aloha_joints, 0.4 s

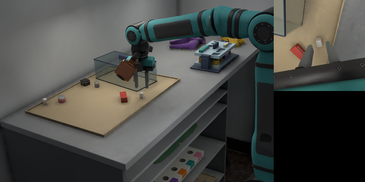R joints 11 -2 107 0 75 -116, 619 -112 66, 0 -1 -100, -97 -26 0, 34. Base. Camera -153 1224 735, 47 -78 -41, -87 -49 -6
[0.196, -0.035, 1.859, -0.009, 1.314, -2.026, 0.31, 0.000, 0.000, 0.000]

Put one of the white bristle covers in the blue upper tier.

[0.191, -0.032, 1.878, 0.000, 1.291, -2.028, 0.31, 0.000, 0.000, 0.000]
